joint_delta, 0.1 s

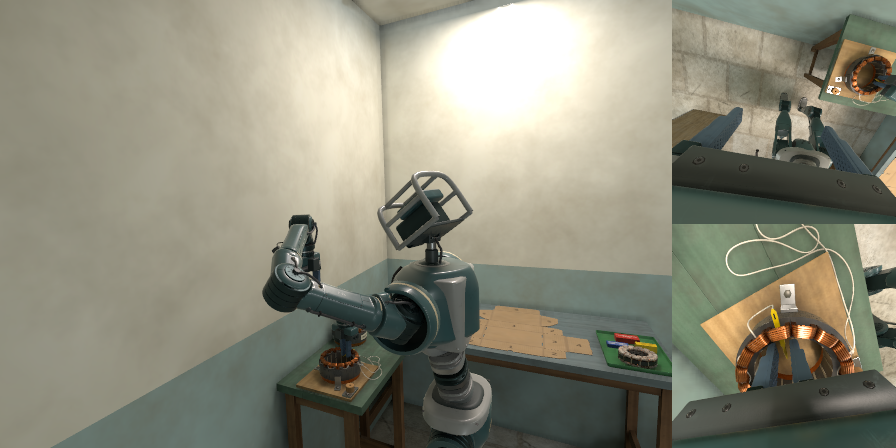R joints 51 42 -65 98 -119 91 -27, 452 -203 84, 1 0 -100, -97 23 -1, 17. L joints 127 50 -89 110 -56 108 -114, 351 201 467, 0 0 -100, 0 -100 0, 110. Torso joints 468. Base. Camera -259 1061 791, 50 -86 -11, -87 -49 -5

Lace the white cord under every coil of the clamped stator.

R500500500500500500500483 B500500500
